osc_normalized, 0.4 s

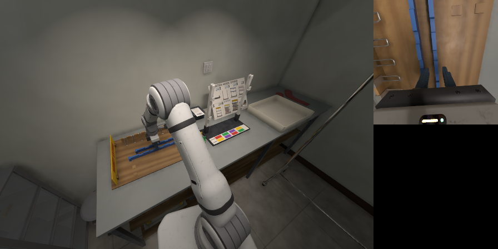R 573 198 60, 0 0 -100, -98 -21 0, 33. Base. Head -14 41. Camera 5 129 715, 73 -18 -66, -24 -97 0

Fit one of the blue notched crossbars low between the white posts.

[-0.005, -0.008, -0.170, 0.000, 0.000, 0.000, 0.64, 0.000, 0.000, 0.000, 0.000, 0.000]
